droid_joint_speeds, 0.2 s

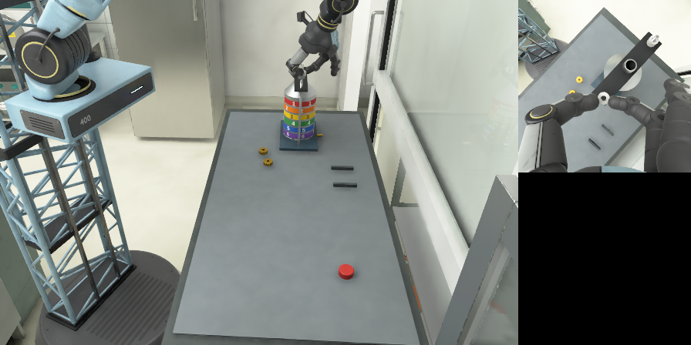R joints -19 40 19 89 11 66 -33, 579 438 278, -39 19 -90, 47 88 -1, 13, tips 0 -21 158, 30 104 172, 0 16 160, -30 104 172. Torso joints 652. Base. Camera 1009 -757 787, -36 74 -57, 90 43 -1

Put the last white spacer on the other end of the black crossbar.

[-0.02, 0.07, 0.00, 0.06, -0.01, -0.13, -0.01, 1.00, 0.000, 0.000, 0.000, 0.000, 0.006, -0.008, 0.000, 0.000, 0.000, 0.000, 0.011, -0.007, 0.000, 0.000, 0.000, 0.00]
